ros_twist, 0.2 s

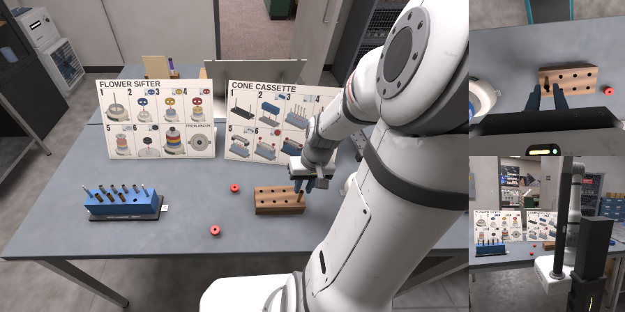R 379 -81 119, 0 0 -100, 4 100 0, 23. Base. Camera 3 145 684, 68 -4 -73, -6 -100 0

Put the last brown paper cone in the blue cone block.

twist: {linear: {x: -0.005, y: 0.002, z: -0.068}, angular: {x: 0.00, y: 0.00, z: 0.00}}
gripper: {position: 0.023}
cmd_vel: {linear: {x: 0.000, y: 0.000}, angular: {z: 0.00}}
